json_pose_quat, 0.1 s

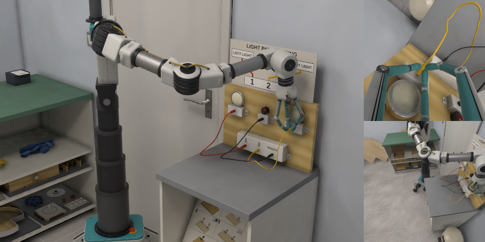R 736 -389 195, 18 14 -97, -74 67 -4, 6, tips 0 -14 199, 8 3 198, -4 4 197. Base. Camera 102 -2185 927, 10 93 -35, 99 -11 0
{"arm": {"position": [0.736, -0.389, 0.195], "rotation": [0.113, -0.407, 0.906, 0.028], "gripper": 0.006, "thumb": [0.000, -0.014, 0.199], "index": [0.008, 0.003, 0.198], "middle": [-0.004, 0.004, 0.197]}, "base": [0.000, 0.000, 0.000]}

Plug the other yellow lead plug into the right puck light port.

{"arm": {"position": [0.735, -0.389, 0.195], "rotation": [0.180, -0.396, 0.899, 0.057], "gripper": 0.007, "thumb": [0.000, -0.015, 0.199], "index": [0.009, 0.003, 0.198], "middle": [-0.005, 0.004, 0.197]}}
